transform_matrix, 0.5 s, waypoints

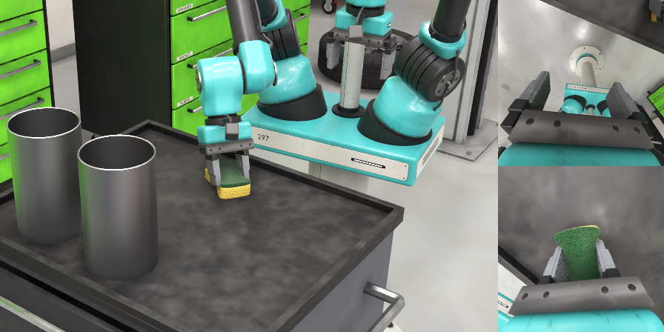R 662 0 957, 26 29 -92, 74 -67 0, 46. L 497 184 1168, 0 0 -100, 0 -100 0, 94. Camera 1879 620 1711, -80 -38 -47, -44 90 3
right matrix: 0.616 0.742 0.264 0.662 0.684 -0.670 0.288 0.000 0.391 0.003 -0.921 0.957; gripper: 0.046
left matrix: 1.000 0.000 -0.001 0.497 0.000 -1.000 0.000 0.184 -0.001 0.000 -1.000 1.168; gripper: 0.094

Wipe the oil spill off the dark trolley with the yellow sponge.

right matrix: 0.616 0.745 0.256 0.641 0.686 -0.667 0.290 0.020 0.387 -0.003 -0.922 0.954; gripper: 0.043
left matrix: 1.000 0.000 0.000 0.497 0.000 -1.000 0.000 0.184 0.000 0.000 -1.000 1.167
